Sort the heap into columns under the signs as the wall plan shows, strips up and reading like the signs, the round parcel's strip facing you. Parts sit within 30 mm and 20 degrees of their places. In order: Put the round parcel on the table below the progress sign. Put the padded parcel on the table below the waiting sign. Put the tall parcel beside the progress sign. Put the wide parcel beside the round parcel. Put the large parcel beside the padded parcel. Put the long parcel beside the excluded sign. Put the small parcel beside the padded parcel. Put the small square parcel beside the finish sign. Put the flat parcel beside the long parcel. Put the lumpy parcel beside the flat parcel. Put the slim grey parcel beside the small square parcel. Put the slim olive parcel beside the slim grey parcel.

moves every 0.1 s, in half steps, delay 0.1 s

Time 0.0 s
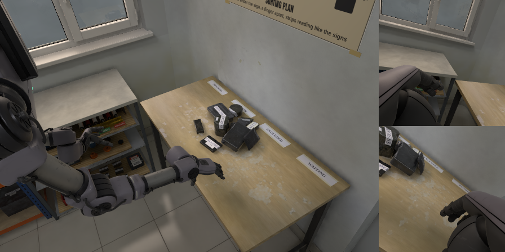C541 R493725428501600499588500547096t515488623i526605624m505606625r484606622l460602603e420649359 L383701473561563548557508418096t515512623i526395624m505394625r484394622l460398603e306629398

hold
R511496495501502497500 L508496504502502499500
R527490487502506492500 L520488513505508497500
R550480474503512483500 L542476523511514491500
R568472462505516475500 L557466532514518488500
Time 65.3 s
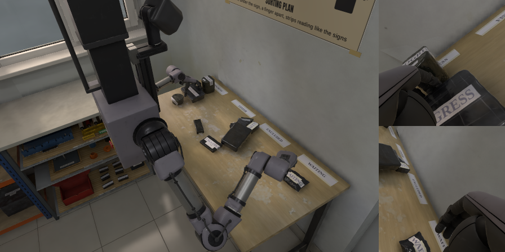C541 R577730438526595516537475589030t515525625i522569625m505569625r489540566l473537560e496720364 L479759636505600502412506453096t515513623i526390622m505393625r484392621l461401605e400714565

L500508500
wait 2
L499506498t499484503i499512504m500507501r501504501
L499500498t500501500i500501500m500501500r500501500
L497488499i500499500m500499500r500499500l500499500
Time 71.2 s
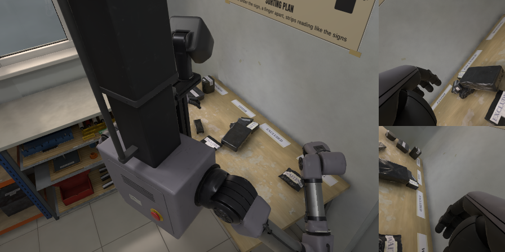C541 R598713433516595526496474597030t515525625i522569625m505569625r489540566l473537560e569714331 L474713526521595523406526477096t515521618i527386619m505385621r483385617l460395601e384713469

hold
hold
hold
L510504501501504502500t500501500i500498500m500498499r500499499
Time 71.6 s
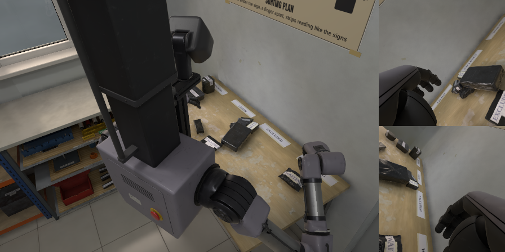C541 R598713432516595526496474597030t515525625i522569625m505569625r489540566l473537560e569714331 L474713526521595523406526477096t515521618i527386619m505385621r483385617l460395601e384713469

L525510498501510504500i500498500
L554518495501518509500i500499499
L578526494503528515500r500499499
L602534490502538518500
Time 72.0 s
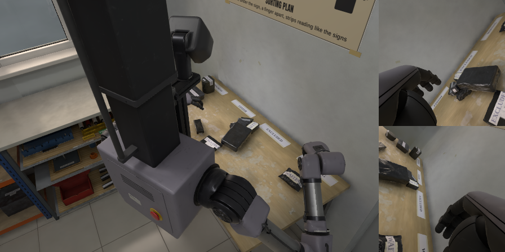C541 R598713432516595526496474597030t515525625i522569625m505569625r489540566l473537560e569714331 L482716525518596522403522487096t515522618i527385619m505383620r483384616l460395601e409724468

L612538488503542519500
L618540487502546521500
L621540487502546521500
L619540488502546521500
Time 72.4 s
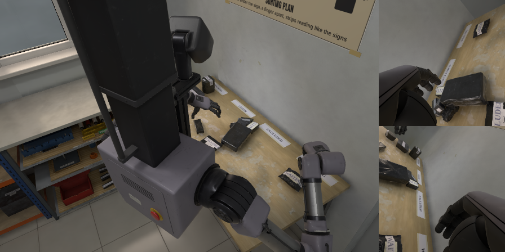C541 R598713432517595526496474597030t515525625i522569625m505569625r489540566l473537560e569714331 L505724523511598518402508518096t515522618i527384618m505383620r483384616l460395601e449723464

L619540488499546520500
L617540488499546520500
L610542489499544517500
L585550494499534513500
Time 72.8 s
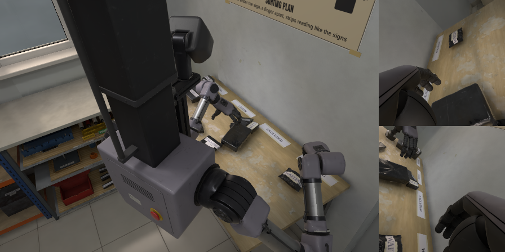C541 R598713432517595526496474597030t515525625i522569625m505569625r489540566l473537560e569714331 L529733520502599514413495549096t515522618i527384618m505383620r483384615l460395601e473709465

L559558499498524508500
L528554503
L508544504500502500500
L496526505l499496497
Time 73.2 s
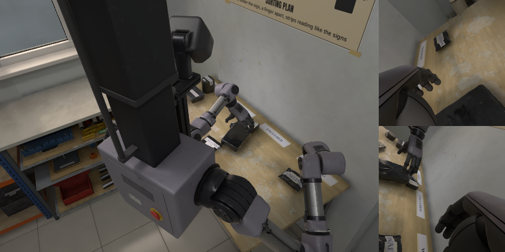C541 R598713432516595526496474597030t515525625i522569625m505569625r489540566l473537560e569714331 L540743520499599513422491562096t515522618i527384618m505383620r483384615l460395601e478701467

hold
L499502503
Ll499496497
L500502500
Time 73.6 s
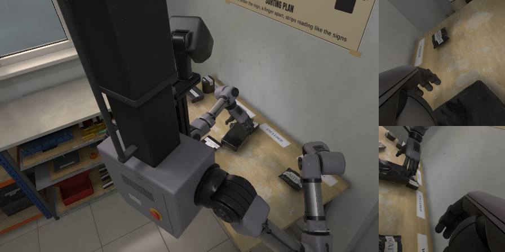C541 R598713432516595526496474597030t515525625i522569625m505569625r489540566l473537560e569714331 L540745520499599513422491561096t515522618i527384618m505383620r483384615l459393600e478701467

L498508501
L499516503l499497497
L499524503l499497497
L499530503l499497498
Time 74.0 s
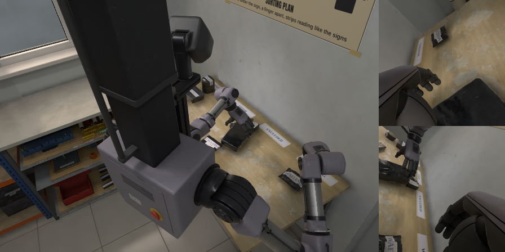C541 R598713432516595526496474597030t515525625i522569625m505569625r489540566l473537560e569714331 L540748521499599513422491561096t515522618i527384618m505383620r483384615l459391599e477701467

L501536504l499498498
L501536504l499497498
L499528503l500499499
L499522503
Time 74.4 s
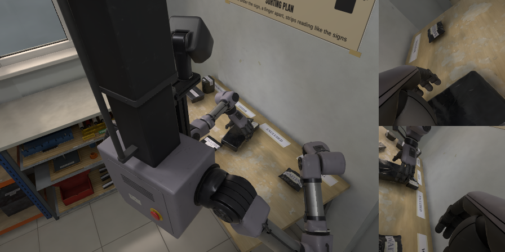C541 R598713432516595526496474597030t515525625i522569625m505569625r489540566l473537560e569714331 L540755521499599513422491561096t515522618i527384618m505383620r483384615l458388596e477701468

L498514501
hold
L500500500
Li500501501m500503501r500501501l500502501
Lt500496501i499505503m500506503r500504503l501505503
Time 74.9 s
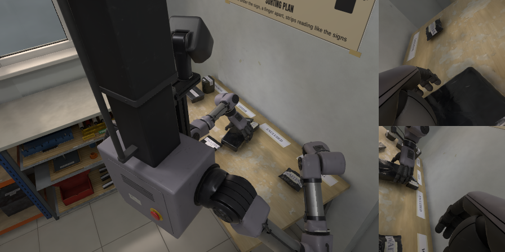C541 R598713432516595526496474597030t515525625i522569625m505569625r489540566l473537560e569714331 L540757522499599513422491561096t515522618i527384618m505384620r483384616l458389597e477701469

Lr500505503l501504503
Lt500497502i499505503m500505503r501505503l501504503
Lt500496503i500504503m500504503r501505503l501504503
Li500504503m500505503r500505503l501504503
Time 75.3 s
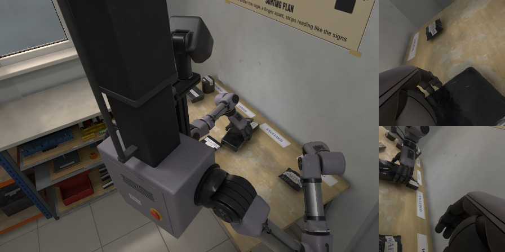C541 R598713432516595526496474597030t515525625i522569625m505569625r489540566l473537560e569714331 L540757522499599513422491561096t515518620i526390622m505391624r483390620l460395601e477701469

Lt500501499i499506503m500505502r501505502l501504503
Li499507502m500506500r501506501
Lt500499500i500501501m500505500l501503502
Lt500495503m500505500r500505500l501503502
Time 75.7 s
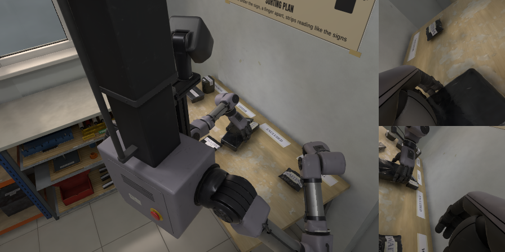C541 R598713432516595526496474597030t515525625i522569625m505569625r489540566l473537560e569714331 L540757521499599513422491561096t515519620i526397625m505398625r484397622l460399604e477701469

Lt500499500m500505500r500505500l501503502
Lm500501500r500505500l501503502
Lt500484504i499509502m500503500r500502500l501504502
Lt500470506i499515504m500507501r500504501
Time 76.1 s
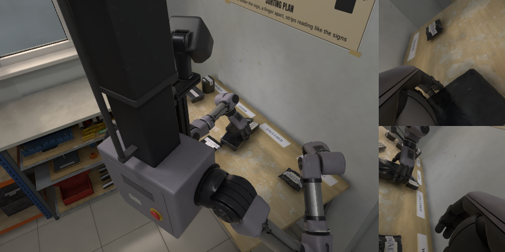C541 R598713432516595526496474597030t515525625i522569625m505569625r489540566l473537560e569714331 L540757522499599513422491561096t515517620i526397625m505400625r484400621l461403606e477701469

Lt501459505i499519503m500511500r500507501
hold
Lt501463504i499519503m500512500
Li499519504
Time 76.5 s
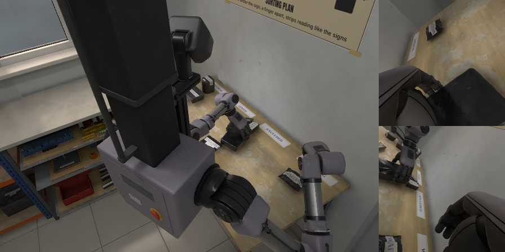C541 R598713432516595526496474597030t515525625i522569625m505569625r489540566l473537560e569714331 L539757522499599513421491561096t515513622i526398625m505399625r484398621l462405607e477701469

Lr501509502
L500502500500500500500
L499502498
Lt500465503i498522504r501509502
hold
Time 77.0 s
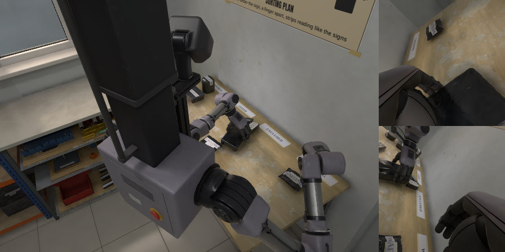C541 R598713432516595526496474597030t515525625i522569625m505569625r489540566l473537560e569714331 L539757522499599514421491561096t515514622i526396625m505398625r484398621l462405607e477701468

Ri500501500
Rt500492501i501511500m500504500r500500501
Rt500472501i503532497m500520500r500500513l500499506 Lt500467503i498523504m500516501r501509502
Rt500453493i505549488m500540495r499525541l499508529
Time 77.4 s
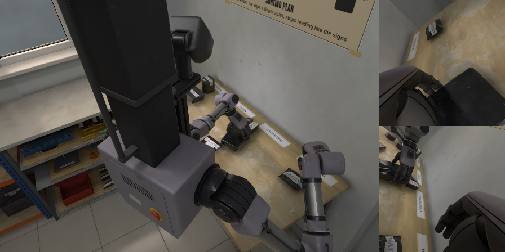C541 R598713432516595526496474597039t515520625i523576625m505572625r489540567l473537560e569714331 L539757522499599514421491561096t515513622i526395625m505397625r484397622l462405607e477701468

Rt501452485i505549480m500552484r494571543l492543544
Rt501465482m500543481r492588519l483584517
Ri502514489m500524485r495560497l484574494
Rr497528488
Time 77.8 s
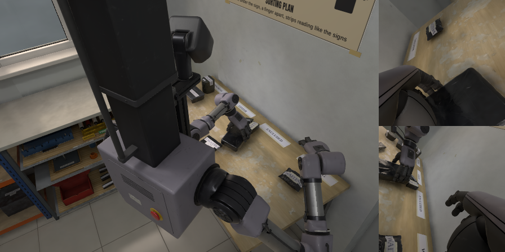C541 R598713432516595526496474597096t516477617i529630607m505628610r483616611l461601602e569714331 L540757522499599514421491561096t515513622i526396625m505397625r484397622l462405607e477701468

Rr499511494l498511490
Rt500497496m500501499l499504495
Rt500505505i500498502m500497502r500498502l500501500 L500498500
R498498501503500501500t500509508i499494506m500494506r501493506l501496505 L500484500
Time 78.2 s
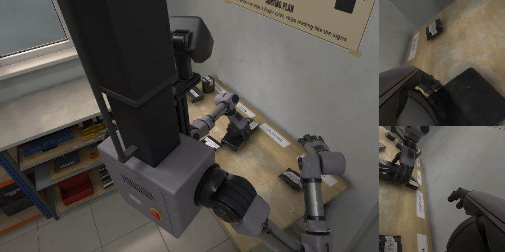C541 R598713432516595526496474597096t515463607i529632604m505633606r481633602l456623585e569714331 L540757522499599514421491561096t515513622i526396625m505397625r484397622l462405607e477701468

R497498502507498503500i499491508m500491508r501490509l501494507 L500462500t499468503i498523504
R495496503511496502500t500508505i499490509m500490509r501489509l502491509 L503432498497498499500
R495494503515494505500i499489509m500490508r501495504l501495505 L507416493492492498500
R492490506520494506500i499496504m500495504r501495504l501496504 L518424481478482495500
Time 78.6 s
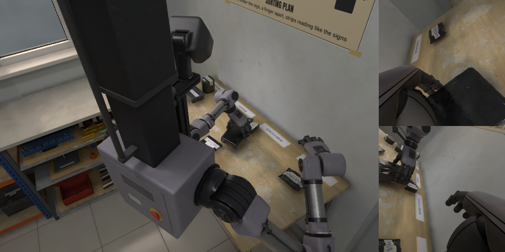C541 R597712433514594532495469595096t516473616i528622614m505622615r482621613l457615594e571710325 L540747521499599512421492560096t515513622i526396625m505397625r484397622l462405607e477701468

R490490507524492508500i500496503m500496503r500497502 L527446468464472493500
R487488509528490510500m500498501 L532460462457468493500
R488488510531490511500t499501500 L532466462456468495500t499470503i498524504
R486486512534490508500t499501500 L532468462456468495500
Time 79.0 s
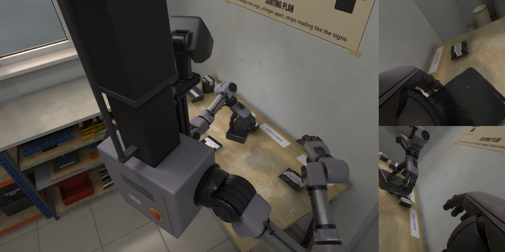C541 R595709435506587549491452587096t516476618i527617618m505617619r483618615l458612596e573700315 L546736513504599487410509543096t515513622i526396625m505397625r484397622l462405607e477700469

R484486513534490508500t499499500i500498501m500499500 L531468463455470496500
R486488512531490511500t500501500i500499500m500501500 L530472461450472497500
R489492509527492508500t500501500m500501500 L531472463450474497500
R493492507522494507500t500499499i500501499 L531472463450476500500
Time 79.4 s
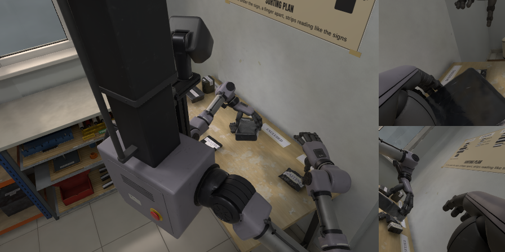C541 R591706438497574568490432573096t515477618i527615619m505617619r483617615l458612596e574695310 L552730504512589456404522518096t515513622i526396625m505397625r484397622l462405607e476702468

R493494507518494505500t500500499 L531472460449478503500
R494494506515494505500m500499500 L531474460447482504500
R494496506512496504500 L530474461448484501500
R494494506512496504500 L530474461447484504500t501471503
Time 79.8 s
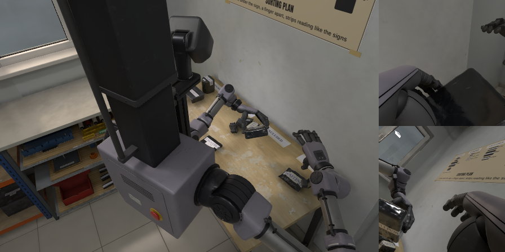C541 R590705440492564576490423563096t515478618i527616618m505617619r483617615l458612596e576692310 L559723495520568429403523495096t514513622i526396625m505397625r484396622l462405607e476704467

R493496504512496504500t500499500 L530476461446486505500
R493496504512494504500 L530476461446488505500
R494494506516494506500 L531476460447490506500
R491492508522492507500 L530476459447494506500
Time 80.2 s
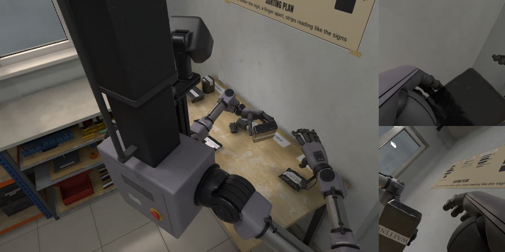C541 R588704441487557581490418556096t515477617i527616618m505617619r483617615l458612596e576694312 L566717486526537411404514478096t515513622i526396625m505397625r484396622l462405607e476707463

R489490509526492507500 L530478459447496506500
R487490513529490507500 L531480460447498506500
R487488513530490509500 L530478459447500506500
R489490512525492510500 L528478462449500507500
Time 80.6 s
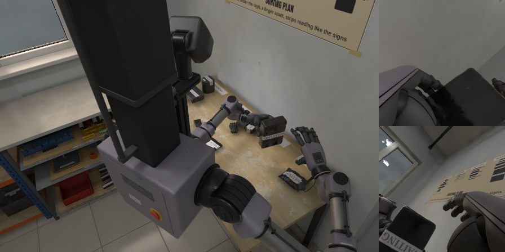C541 R586701444479539590492408538096t515477617i527616618m505617619r483617615l458612596e572704317 L573711476527501404404500473096t515513622i526396625m505397625r484396622l462405607e478708459

R491492508519494507500 L522484468461502506500t501472504i498525505m499517501
R493496504515494505500 L517488475472502504500
R498498504 L512492485482502502500
R499498503503498501500 L506496494491500501500
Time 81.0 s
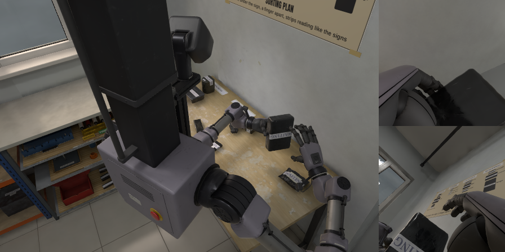C541 R584699445474526593495403525096t515477617i527616618m505617619r483617615l458612596e569710322 L577707470527477406404489475096t514515622i526397625m505399626r484398622l462405607e479709455

Lt502470504i498523504m499514500r501507501
R500500500 L500498500500500500500
hold
L501498502502500499500
L498498504506496494500
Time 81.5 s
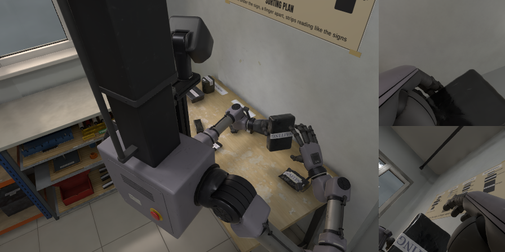C541 R584699445474525593495403525096t515477617i527616618m505617619r483617615l458612596e569710322 L577707470526475407404488476096t515515622i526397625m505399626r484398622l462405607e479709455

L490498507511494488500
L483496511518488481500
L477494515525484472500
L473494518530482466500
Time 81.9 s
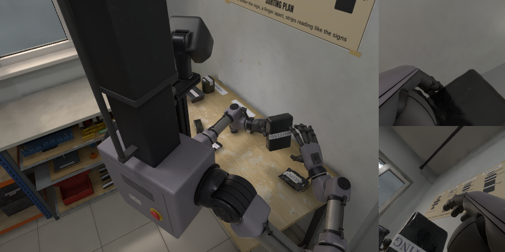C541 R584699445473525593495403525096t515477617i527616618m505617619r483617615l458612596e569710322 L575707472530482406405501469096t515515622i526397625m505399626r484398622l462405607e476713454

L470494520535480462500
L470492520536478460500
L469494518536478460500
L467494519534478461500
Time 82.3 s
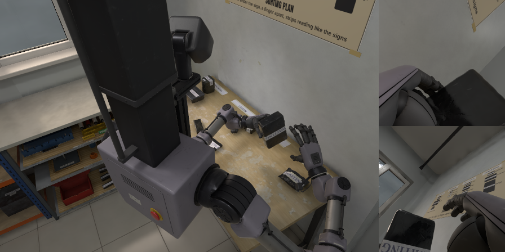C541 R584699445473525593495403525096t515477617i527616618m505617619r483617615l458612596e569710322 L569706476541496409415536460096t515515622i526397625m505399626r484398622l462405607e471718453

L467494519534478461500
L469494518535480462500
L469494518535480462500
L469496518534480461500
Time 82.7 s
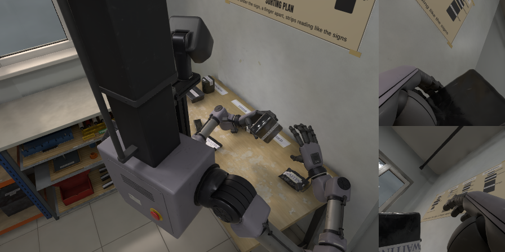C541 R584699445473525593495403525096t515477617i527616618m505617619r483617615l458612596e569710322 L563705480555506417436567463096t515515622i526397625m505399626r484398622l462405607e465721454

L469498518534478461500
L469496518534478461500
L469496518537478461500
L469498518535480462500
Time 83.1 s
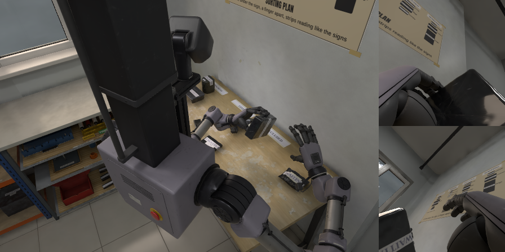C541 R584699445473525593495403525096t515477617i527616618m505617619r483617615l458612596e569710322 L556705484570508429464590475096t515515622i526397625m505399626r484398622l462405607e459723457

R498502504503500501500 L471498517534480461500
R493504514506494498500 L471498517534480461500
R484506530512488497500 L469498518537478461500
R472508552520480494500 L470498520537478461500
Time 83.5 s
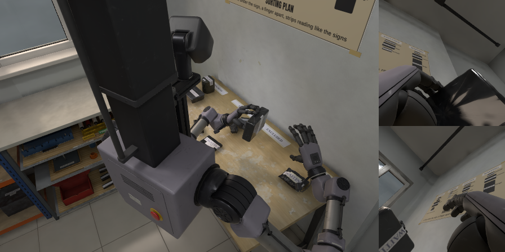C541 R583699447471523593493403522096t515477617i527616618m505617619r483617615l458612596e567715327 L550705488582504442493600497096t516515622i526397625m505399626r484398622l462405607e455723461

R462514573527472494500 L472496519535480462500i498524504m499514501r501508501
R455516587532464491500 L473498518532482465500
R450518598536460489500 L478498514528484470500
R448518599536460489500 L483500511519488478500
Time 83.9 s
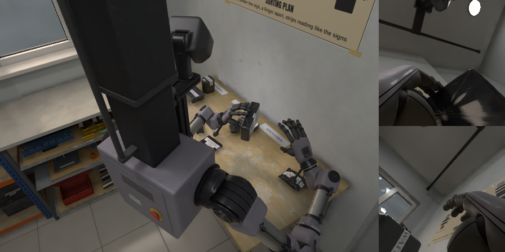C541 R573702462452505588486401498096t515477617i527616618m505617619r483617615l458612596e558726361 L544704492589494455518596523096t516515622i526397625m505399626r484399622l462405607e453721465

R451516592534462490500 L490498507511492488500
R456514579528466491500 L497500502506496494500
R460510570523472492500
R459506561516480495500 L503498501500502500500t498470504m499514500
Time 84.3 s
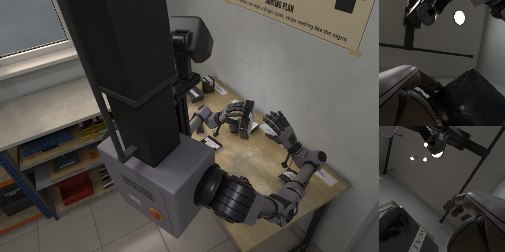C541 R562704480431490572484406471096t515477617i527616618m505617619r483617615l458612596e558715394 L543704493591490459524592531096t517515622i526397625m505399626r484399622l462405607e452721466

R458502552509486496500
R458498542
R463496534
R472498526499500498500
